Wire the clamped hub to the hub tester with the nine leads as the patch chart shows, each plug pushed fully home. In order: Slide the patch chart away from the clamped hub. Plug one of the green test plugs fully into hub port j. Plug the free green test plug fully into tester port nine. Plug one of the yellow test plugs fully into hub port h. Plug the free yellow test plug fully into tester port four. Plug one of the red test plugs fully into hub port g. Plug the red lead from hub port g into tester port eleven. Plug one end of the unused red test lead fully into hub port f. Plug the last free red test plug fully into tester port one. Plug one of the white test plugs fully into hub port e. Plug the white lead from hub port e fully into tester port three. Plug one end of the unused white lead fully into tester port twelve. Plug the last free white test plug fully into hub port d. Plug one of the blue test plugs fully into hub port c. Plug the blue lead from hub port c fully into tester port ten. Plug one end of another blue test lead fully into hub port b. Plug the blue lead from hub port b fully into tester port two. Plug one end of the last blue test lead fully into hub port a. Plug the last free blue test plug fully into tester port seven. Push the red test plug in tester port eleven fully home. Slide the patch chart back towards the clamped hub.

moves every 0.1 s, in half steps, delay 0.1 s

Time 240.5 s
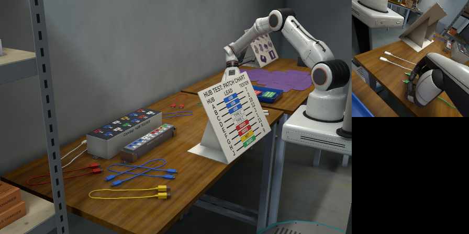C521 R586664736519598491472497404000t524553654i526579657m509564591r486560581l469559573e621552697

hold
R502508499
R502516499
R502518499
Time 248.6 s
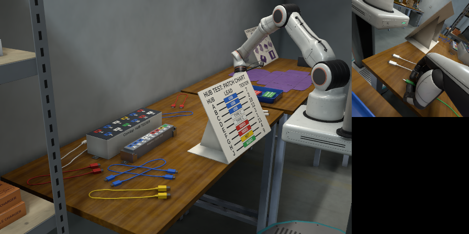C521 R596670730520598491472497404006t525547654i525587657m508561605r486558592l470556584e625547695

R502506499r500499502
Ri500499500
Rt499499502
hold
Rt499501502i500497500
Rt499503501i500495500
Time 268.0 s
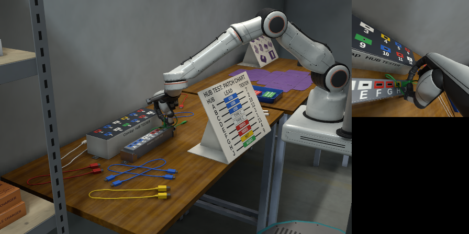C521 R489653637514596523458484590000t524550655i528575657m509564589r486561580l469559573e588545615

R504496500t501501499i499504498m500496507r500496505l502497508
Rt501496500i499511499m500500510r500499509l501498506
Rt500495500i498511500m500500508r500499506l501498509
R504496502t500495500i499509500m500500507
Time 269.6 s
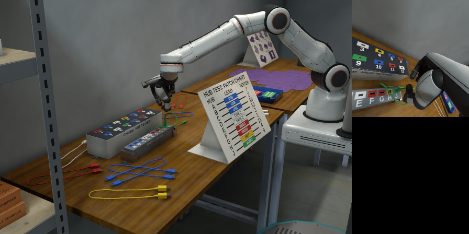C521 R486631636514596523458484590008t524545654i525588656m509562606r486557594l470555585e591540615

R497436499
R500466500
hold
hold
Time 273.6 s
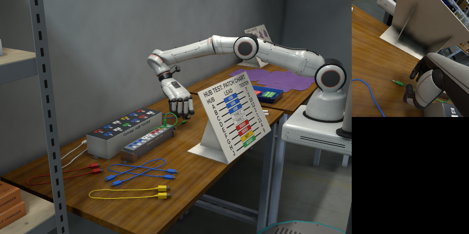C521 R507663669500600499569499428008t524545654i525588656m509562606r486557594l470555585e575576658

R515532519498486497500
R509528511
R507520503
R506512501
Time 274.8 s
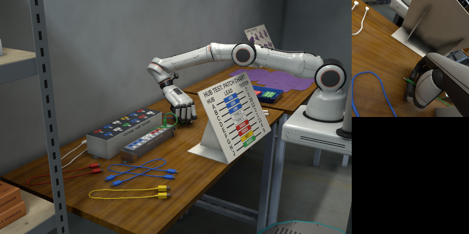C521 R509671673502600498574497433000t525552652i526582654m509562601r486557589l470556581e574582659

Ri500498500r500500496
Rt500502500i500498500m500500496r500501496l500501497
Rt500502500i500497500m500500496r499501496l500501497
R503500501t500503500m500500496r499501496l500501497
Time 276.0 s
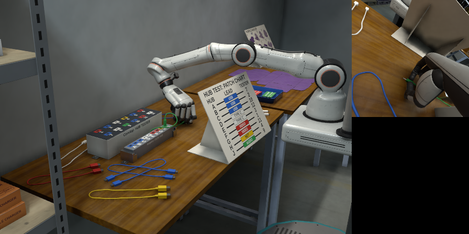C521 R509670673503600498574497433000t525554653i527580656m509564589r485561579l469560572e574582659

R504482500
R504480500
R503480501
R503484501
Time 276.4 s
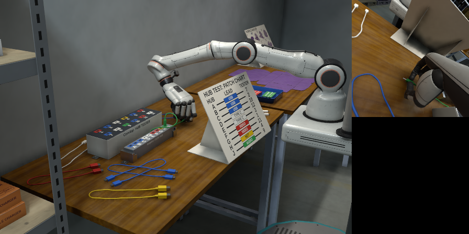C521 R509666673502600498574497433000t525554654i526580656m509564589r485561579l469560572e575580659

hold
hold
R502500499
hold
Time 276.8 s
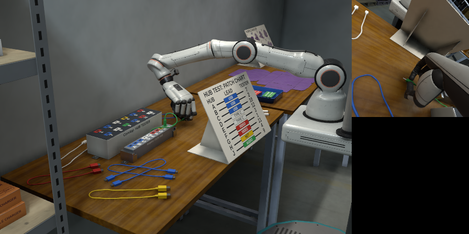C521 R509666673502600498574497433000t525554654i526580656m509564589r485561579l469560572e575580659

hold
R503480501t501508496i501491496
R504460502498498501500t501509496
R506444506498490501500
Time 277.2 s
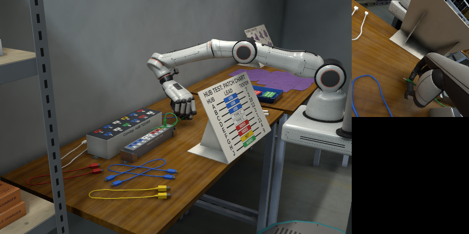C521 R509662673502600497575497434000t525554654i526580656m509564589r485561579l469560572e575578659

R509442511500480500500
R511450517500462500500
R514464522502446499500
R513470525502438499500
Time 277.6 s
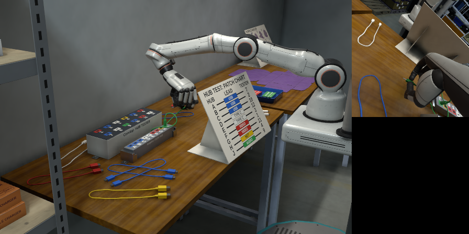C521 R510651676502600498590497456000t525554654i526580656m509564589r485561579l469560572e575575656

R513468527502436499500
R508468528503434501500
R502468529503430501500
R498468530502430499500
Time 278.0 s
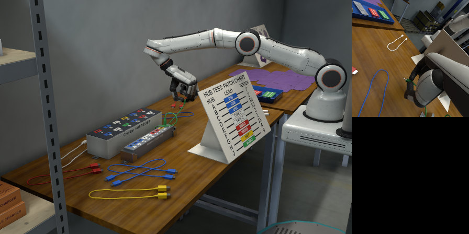C521 R511644683501600499600499504000t525554654i526580656m509564589r485561579l469560572e576567651

R492470529502432499500
R486472526503432501500
R481474522503432501500
R476476518503432501500
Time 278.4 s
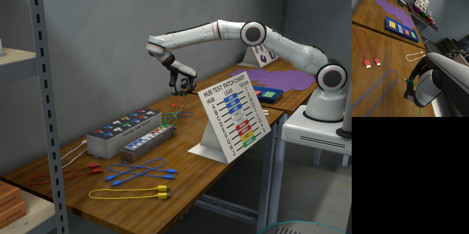C521 R507639688502600500585499553000t525554654i526580656m509564589r485561579l469560572e580556646

R474480514502432503500
R470484509500432504500
R469486503501432502500
R466490495501432502500
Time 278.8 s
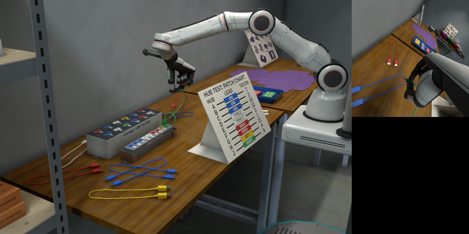C521 R501635690502600500548499588000t525554654i526580656m509564589r485561579l469560572e587545642

R465494489500432504500
R465494482499432506500
R466490477498434504500
R472486475499442503500
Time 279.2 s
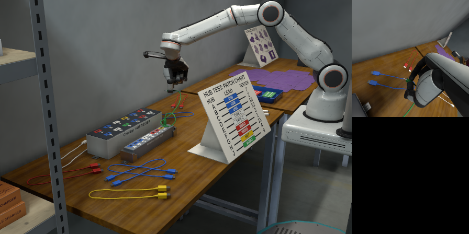C521 R493634687501600500500500600000t525554654i526580656m509564589r485561579l469560572e594536640

R481486477499456503500
R490490485499474503500
R497496495499490503500
hold
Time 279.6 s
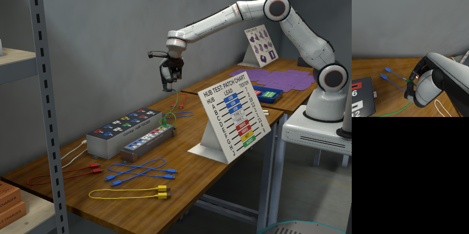C521 R489633683501600500478500598000t525554654i526580656m509564589r485561579l469560572e598533639

R503498501499500503500
hold
hold
hold
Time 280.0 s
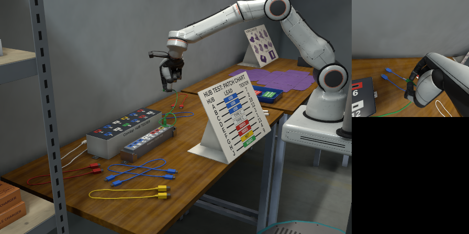C521 R489633683500600500478500598000t525554654i526580656m509564589r485561579l469560572e598532639

B500504500
B500510500
B500519499
R501498497 B500528499
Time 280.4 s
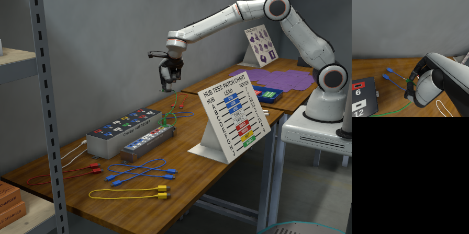C521 R487633680499600499478501598000t525554654i526580656m509564589r485561579l469560572e596532635

B500536499
B500543499
B500550498
B500556498
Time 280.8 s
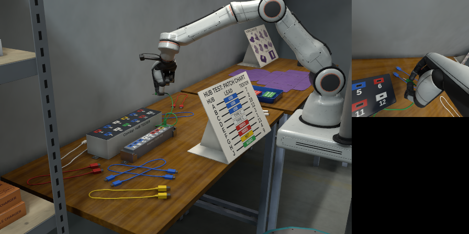C521 R478633665500600499479501598000t525554654i526580656m509564589r485561579l469560572e586532620

B500561498
B500564498
B500566498
B500569498
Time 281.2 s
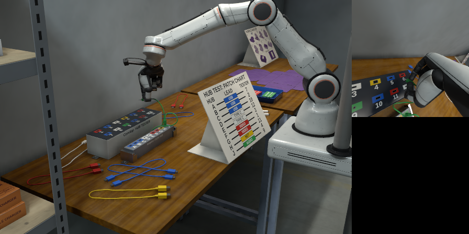C521 R464633643500600500479500598000t525554654i526580656m509564589r485561579l469560572e572532597

B499570498
B499568498
B500568498
B500565498
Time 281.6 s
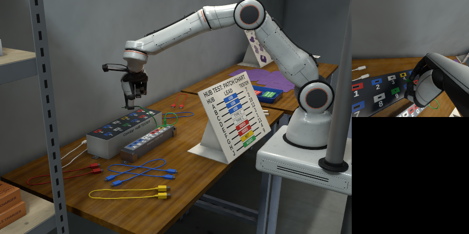C521 R448633618500600500480500598000t525554654i526580656m509564589r485561579l469560572e556532571

B500562498
B500556498
B500551498
B500545498
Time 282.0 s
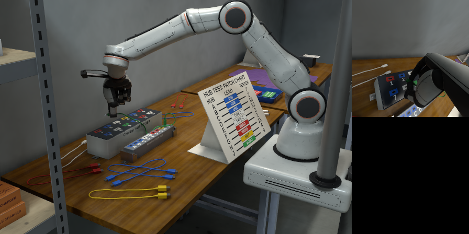C521 R435633598500600500481500598000t524554654i526580656m509564589r485561579l469560572e543532550

B500537499
B500530499
B500522499
B500513500
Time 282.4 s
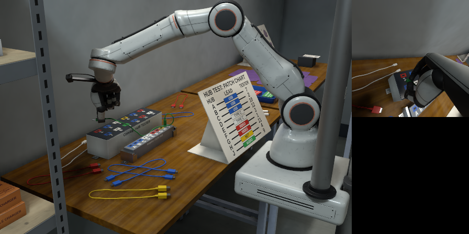C521 R428633587500600500481500598000t524554654i526580656m509564589r485561579l469560572e535532539

hold
hold
hold
hold
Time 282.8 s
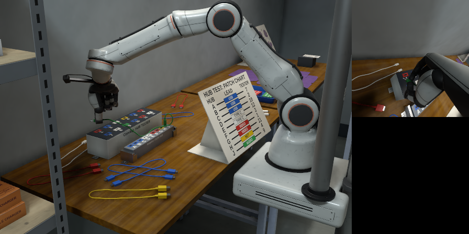C521 R427633586500600500481500598000t524554654i526580656m509564589r485561579l469560572e535532538

hold
hold
hold
R503486501500498500500
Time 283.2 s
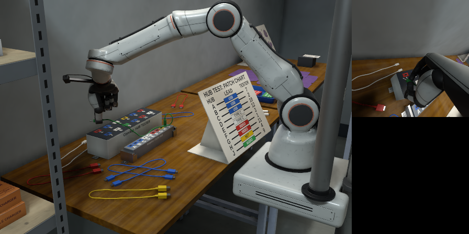C521 R427633586500600500481500598000t524554654i526580656m509564589r485561579l469560572e535532538

R500478500502492499500
R496488498502476496500
R491512494504458492500
R488530493507446493500
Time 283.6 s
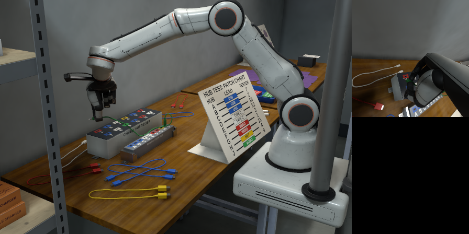C521 R426632585503600502463499593000t524554654i526580656m509564589r485561579l469560572e536531538

R488538493508440494500
R488540493508440494500
R489542495509446496500
R495542496506462498500
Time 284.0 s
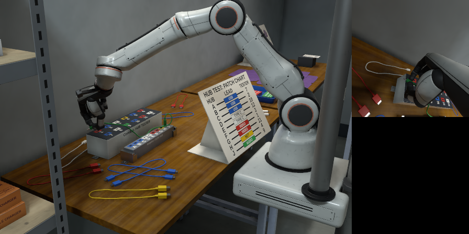C521 R423641584507599512427497569000t524554654i526580656m509564589r485561579l469560572e537531539

R499534498501480502500
R502518499499492503500
hold
hold
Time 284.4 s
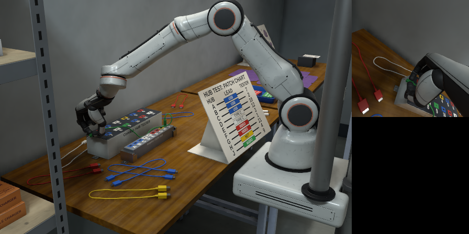C521 R422646583505599513421496561000t524554654i526580656m509564589r485561579l469560572e536532540

hold
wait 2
R502498503
hold
hold
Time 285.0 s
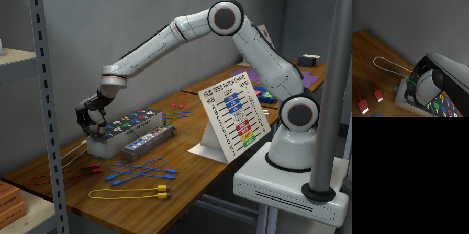C521 R422646584505599513421496561000t524554654i526580656m509564589r485561579l469560572e536532540

hold
R504508499
R503518498
R503522498
R503520501499500503500
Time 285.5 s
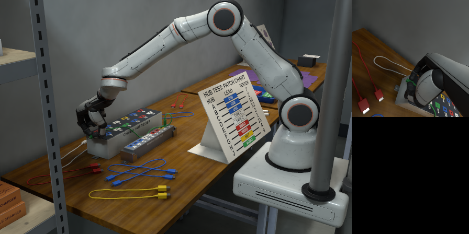C521 R422649583505599513421496561000t524554654i526580656m509564589r485561579l469560572e535533540

R503516501498500504500
R504518502495500503500
R505518504493500504500
R506514506492500506500
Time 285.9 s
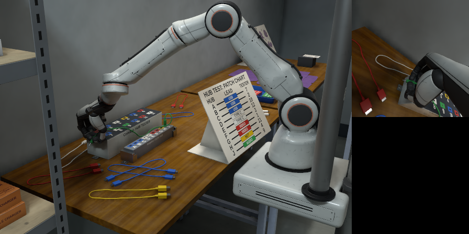C521 R422653583503599511421496561000t525554653i526580656m509564589r485561579l469560572e534534541

R505512504492500506500
R505512504492500506500
R505514504492500506500
R505514504492500506500
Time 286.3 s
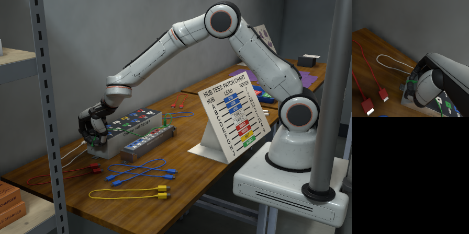C521 R422655583499600505421496561000t525554654i526580656m509564589r485561579l469560572e535533543

R502514499
R500514493
R497512485496500498500
R495508482
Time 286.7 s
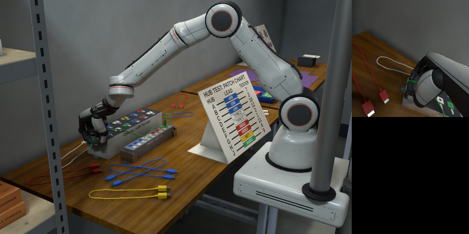C521 R421655583496600503422495562000t525554654i526580656m509564588r485561579l469560572e534534543

R497490485
R502466492
R509438506503500498500
R519428521510500493500
